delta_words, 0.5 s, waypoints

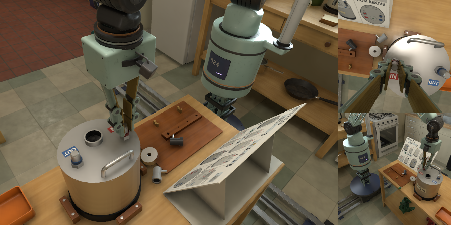R -73 464 435, 0 100 1, -71 0 -71, 18. Camera 720, 6 69 72, 100 -9 0

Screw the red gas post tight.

R right 0 cw 47 close 18
